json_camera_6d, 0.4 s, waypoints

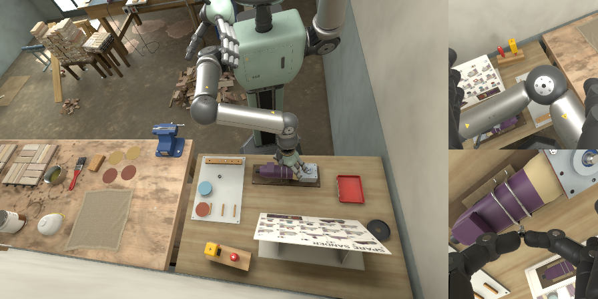R 284 76 1005, 22 49 84, 78 43 -46, 2, tips 0 -12 129, 23 78 145, 0 8 131, -23 78 145. L -42 -248 594, -21 95 23, -78 -31 54, 126, tips 0 76 145, 23 -74 147, 0 -74 147, -23 -74 147. Base. Camera 1087, -21 -48 -85
{"right": {"position": [0.284, 0.076, 1.005], "rotation": [0.589, -0.756, 0.286, 0.776, 0.431, -0.460], "gripper": 0.002, "thumb": [0.000, -0.012, 0.129], "index": [0.023, 0.078, 0.145], "middle": [0.000, 0.008, 0.131], "ring": [-0.023, 0.078, 0.145]}, "left": {"position": [-0.042, -0.248, 0.594], "rotation": [-0.585, 0.067, -0.808, -0.782, -0.309, 0.541], "gripper": 0.126, "thumb": [0.000, 0.076, 0.145], "index": [0.023, -0.074, 0.147], "middle": [0.000, -0.074, 0.147], "ring": [-0.023, -0.074, 0.147]}, "base": [0.000, 0.000, 0.000]}

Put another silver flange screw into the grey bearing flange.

{"right": {"position": [0.282, 0.078, 1.005], "rotation": [0.589, -0.757, 0.284, 0.775, 0.429, -0.463], "gripper": 0.000, "thumb": [0.000, -0.007, 0.126], "index": [0.023, 0.079, 0.145], "middle": [0.000, 0.001, 0.126], "ring": [-0.023, 0.078, 0.145]}, "left": {"position": [-0.044, -0.245, 0.594], "rotation": [-0.586, 0.069, -0.807, -0.782, -0.309, 0.541], "gripper": 0.126, "thumb": [0.000, 0.076, 0.145], "index": [0.023, -0.074, 0.147], "middle": [0.000, -0.074, 0.147], "ring": [-0.023, -0.074, 0.147]}, "base": [-0.008, 0.008, 0.000]}
